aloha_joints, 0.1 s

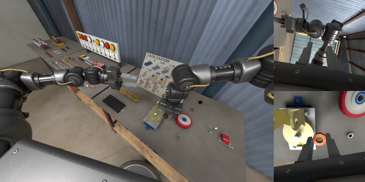R joints 103 12 -110 114 -70 6 22, 442 -88 97, 0 -1 -100, -20 -98 1, 30. L joints 81 61 -90 125 0 26 -9, 441 104 324, 0 -100 0, 0 0 100, 34. Torso joints 739. Base. Camera 129 19 596, 68 16 -72, 23 -97 0
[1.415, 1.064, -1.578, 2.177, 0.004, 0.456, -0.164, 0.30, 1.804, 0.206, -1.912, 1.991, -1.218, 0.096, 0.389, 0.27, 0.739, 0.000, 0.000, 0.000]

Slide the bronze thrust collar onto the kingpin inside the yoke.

[1.417, 1.064, -1.576, 2.178, 0.003, 0.456, -0.162, 0.30, 1.815, 0.090, -1.913, 1.858, -1.203, 0.142, 0.355, 0.23, 0.738, 0.000, 0.000, 0.000]
